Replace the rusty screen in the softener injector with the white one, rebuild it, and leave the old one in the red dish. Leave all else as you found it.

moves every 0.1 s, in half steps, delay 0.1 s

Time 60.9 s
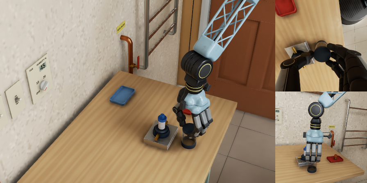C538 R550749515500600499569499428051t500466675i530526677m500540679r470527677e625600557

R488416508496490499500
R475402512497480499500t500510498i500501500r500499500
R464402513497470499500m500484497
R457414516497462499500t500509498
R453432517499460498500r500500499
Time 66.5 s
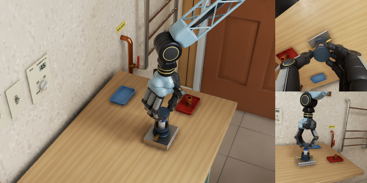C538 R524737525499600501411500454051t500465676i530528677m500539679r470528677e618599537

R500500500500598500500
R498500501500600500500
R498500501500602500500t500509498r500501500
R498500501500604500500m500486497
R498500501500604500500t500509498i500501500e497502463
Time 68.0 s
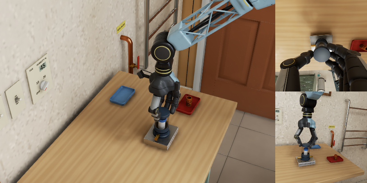C538 R523737524501600499568500573051t500464676i530527677m500538679r470527677e615601504

R499500503499604498500t500509498i500501500r500501500e495510464
R499500503500596500500m500487497
R499500503500582500500
R501500502502558499500m500486497
R501500502502528499500
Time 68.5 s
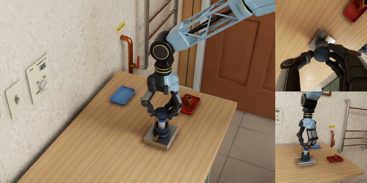C538 R523737525500600498600500500051t500465676i530527677m500539679r470527677e614603496

hold
hold
R500500500t500506499m500489498
R500500500500498500500t500502500m500496500
Rt500499500m500501500
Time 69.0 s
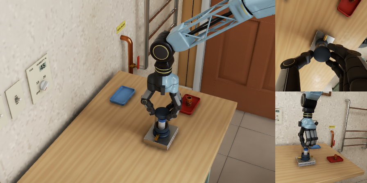C538 R523737525500600499600500494052t500465676i530527677m500539679r470527677e614603495

Ri500501500r500501500
Rt500499500i500502500m500501500r500502500
R500500500500494500500t500499500i500502500r500502500
R500500500500474500500t500497500i500504500m500503500r500504500
R499500498500448500500t500493499i500509500m500506499r500509500
R501500497503422501500t500490500i500513501m500509499r500513501
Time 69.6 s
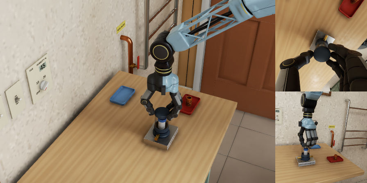C538 R523737525500600499600500501056t500463676i530530677m500542679r470530677e614603496

R501500497503404501500i500512501r500512501
R501500497501398502500t500495500m500503500
R502498499501400502500i500504500m500499500r500504500
R502498499501400502500m500497500
R503498497500400500500m500497500e504490547
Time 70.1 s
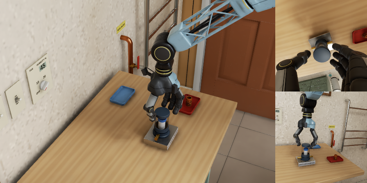C538 R523738524500600500562500578073t500453676i530544678m500549678r470544678e616600506

R502500499500400500500m500497500
R503500501500400500500
R504500501500400500500m500498500
R502498499500400500500
R503500501500402500500
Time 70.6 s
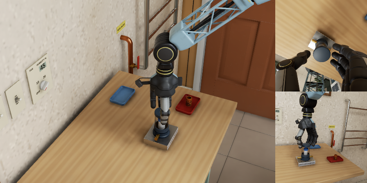C538 R524738524500600500478500598070t500453676i530545678m500546678r470545678e616598517

R503500501500402500500
R503500501500400500500
R501500504500400500500
R501500504500400500500
R501500504500400500500e503506549
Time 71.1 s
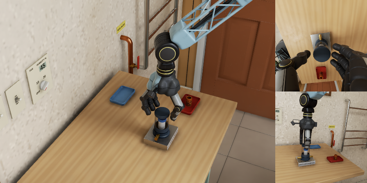C538 R524738524500600500411500545069t500453676i530545678m500545678r470545678e617598527

R501500502500400500500
R501500504500400500500
R501500502500400500500
R501500502500402500500
R499500503500402500500
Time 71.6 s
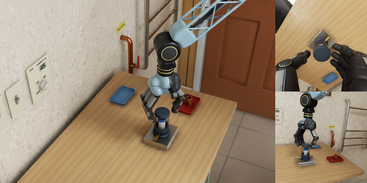C538 R524738525500600500406500467069t500453676i530545678m500545678r470545678e617600536

R499500503500400500500
R497500503500400500500
R497500503500400500500e497516549
R498500501500400500500
R498500501500400500500
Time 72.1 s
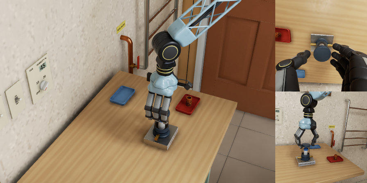C538 R524738525500600500466500406069t500453676i530545678m500545678r470545678e617603548

R497500499503402501500
R497500499503402501500
R497500499500400500500e497526549
R498500501500400500500
R498500501500400500500
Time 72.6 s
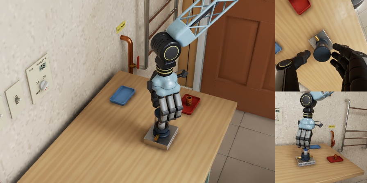C538 R523738525500600500559500419069t500453676i530545678m500545678r470545678e616609561

R499500496500400500500
R499500496500404500500
R499502498500416500500
R499500498500434500500e497524530
R499500498500462500500
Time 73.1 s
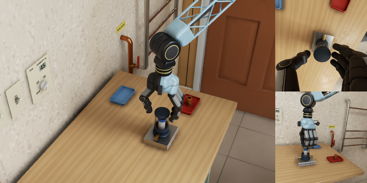C538 R523738524500600500599500488069t500453676i530545678m500545678r470545678e615616571

hold
hold
hold
hold
hold
hold
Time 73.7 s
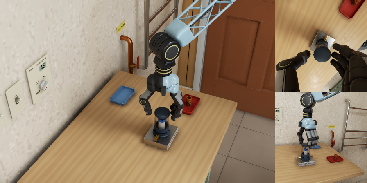C538 R523738524500600500600500499069t500453676i530545678m500545678r470545678e615617572

Rt500502500i500498500m500498500r500498500
Rt500506500i500494500m500494500r500494500
Rt500509500i500491500m500491500r500491500
Rt500511500i500489500m500489500r500489500
Rt500512500i500489500m500500499r500489500
Rt500512500i500488500m500501500r500489500
Rt500503499i500499499m500496499r500500499
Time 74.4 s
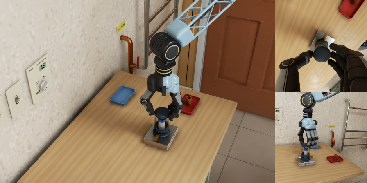C538 R523738524500600500600500499053t500463676i530533678m500540679r470533678e615617572

Rt500509497i500499499m500489499r500499499
Rt500516494i500496498m500483497r500495498
Rt500518494i500494498
R502500499500506500500t500521493i500492498m500481496r500492498
R502500499500528500500
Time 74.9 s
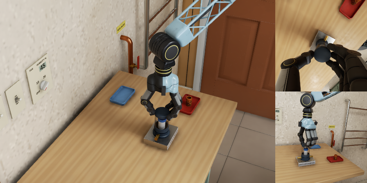C538 R523738524500600500600500498050t500467675i530525676m500540678r470527677e615617571

R501498502500554500500m500480496
R501498502500580500500
R501500502501594502500
R503498501501600502500e506472458
R503498501500600500500
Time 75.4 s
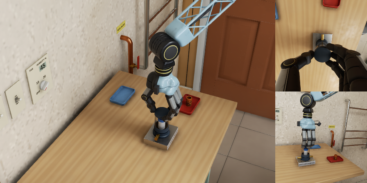C538 R523738525500600500582500442050t500467675i530524676m500540678r470526677e616611563

R503500501500600500500
R503500501500602500500
R502498499501602502500
R502498499500600500500
R502498499500600500500
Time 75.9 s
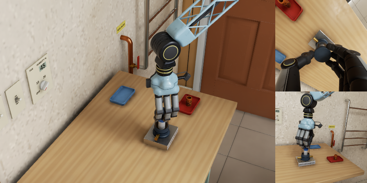C538 R524738525500600500506500400050t500467675i530524676m500540678r470526677e617605552

R502500499500602500500
R501500497500602500500
R501500497500600500500
R499500498500600500500e500488460
R499500498500600500500
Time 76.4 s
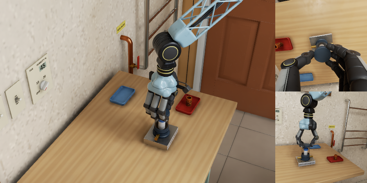C538 R525738525500600500426500433050t500467675i530524676m500540678r470526676e617601540

R499500498500602500500
R499500496500602500500
R497500497500600500500
R497500499500600500500
R497500499500600500500
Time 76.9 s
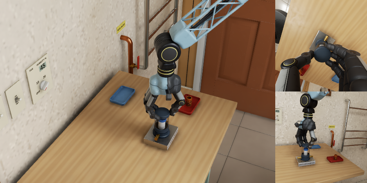C538 R525738524500600500400500507050t500467675i530524676m500540678r470526676e617599531

R497500499500602500500
R496500499500602500500
R496500499500600500500
R496500501500600500500e495502464
R496500501500600500500
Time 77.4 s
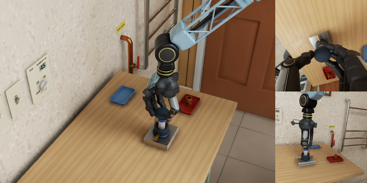C538 R524738523500600500451500587050t500467675i530524676m500540678r470526676e616599518

R496500501500602500500
R496500501500602500500
R497500503500600500500
R497500503500600500500
R499500503498600501500
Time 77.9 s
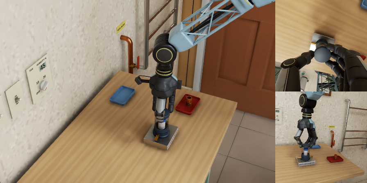C538 R523738524500600501537500593050t500467675i530524676m500540678r470526676e615600507

R499502504498602501500
R499502504500602500500
R499502504500600500500
R501502504500592500500
R501502504498572501500
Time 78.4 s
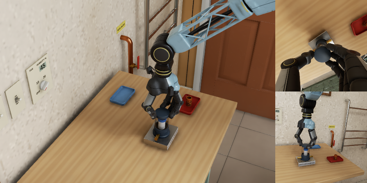C538 R523738524500600500596500529050t500467675i530524676m500540678r470526676e614603497

R501502502500552500500e498506486
R501502502500540500500
R501502502500532500500e497508478
hold
R502502499501508502500
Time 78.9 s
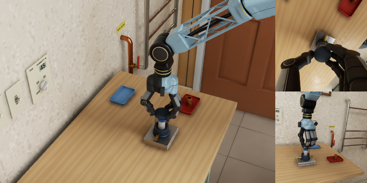C538 R523738525500600500600500490050t500467675i530523676m500540678r470527676e613605493

hold
hold
R500502500500504500500
hold
hold
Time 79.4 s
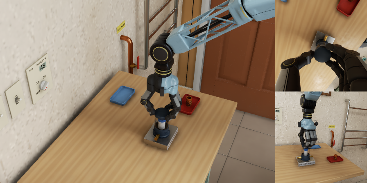C538 R523738525500600500599500490050t500467675i530522676m500540678r470527676e613604492

Rt500512497i500499500m500487498r500496499
R502502499500502500500t500502500i500499500m500498500r500499500
Rt500499500i500501500m500501500r500501500
hold
Rt500500499i500502500m500501500r500501500
Rt500499500i500502500m500501500r500502500
R500502500t500497500i500505500m500504500r500505500
Rt500492500i500515501m500507500r500513501
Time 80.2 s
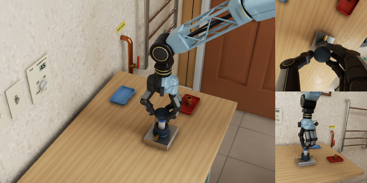C538 R523738525500600500599500489055t500464675i530524676m500543678r470529677e613605492

Rt500486500i500520502m500509500r500515501
R500498500t500487500i500520501m500510499r500515501
R500488500t500488501i500515501m500511500r500513501
R502472499500498500500t500491501i500510501m500509500r500510501
R510452499500492500500t500494500m500504500r500506500
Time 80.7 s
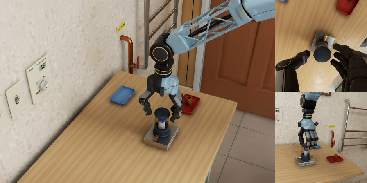C538 R523738525500600500599500489081t500451676i530547678m500555678r470547678e614604492

R521438500500484500500i500503500
R534442500500474500500m500498500
R542452499500466500500m500498500
R547464497500462500500m500497500
R546468498500462500500m500497500
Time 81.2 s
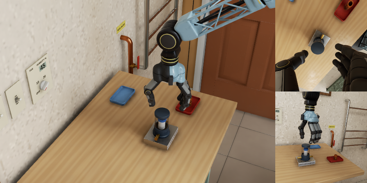C538 R529725525500600500600500506090t500445676i530553678m500558678r470553678e623595495

R539478498500468500500m500497500
R529484499499476498500m500497500
R516492499501486497500
hold
hold
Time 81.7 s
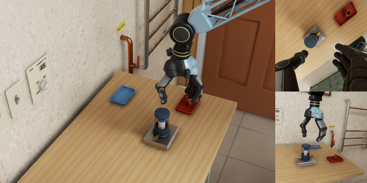C538 R538720524500600500595500531086t500445676i530553678m500554678r470553678e633589498

hold
R501500502
hold
hold
hold
